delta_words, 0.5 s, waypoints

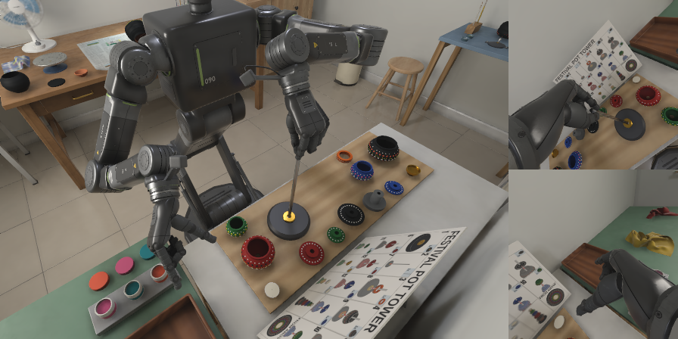R -126 522 237, 64 67 -38, -51 0 -86, 68, tips 15 -9 124, 15 103 125, 6 44 74, -10 40 66, -21 39 59. L 101 428 458, 0 100 0, -46 0 89, 0, tips 12 -39 125, 20 -55 127, 7 -45 69, -10 -41 62, -22 -41 56. Base. Camera 1515, 0 73 68, 100 1 0

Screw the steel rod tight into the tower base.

R right 0 tipaway 0 close 1t500500500i500499500m500500500r500500500l500500500 L right 1 down 1 near 1 tipaway 0 open 3t498506499i501495499m500500499r500500499l500500500 B500500500
